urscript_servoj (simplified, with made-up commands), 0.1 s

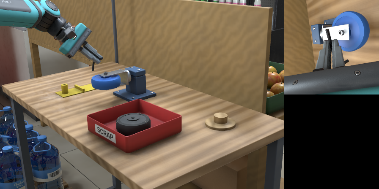R joints -54 -16 118 -46 60 -42, 472 325 158, 71 -8 -70, -66 -41 -63, 5. Camera 330 -959 481, 21 92 -34, 97 -23 -4
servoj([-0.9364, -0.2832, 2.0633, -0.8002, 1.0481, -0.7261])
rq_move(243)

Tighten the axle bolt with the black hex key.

servoj([-0.9198, -0.3478, 2.1401, -0.9831, 1.0339, -0.3183])
rq_move(255)
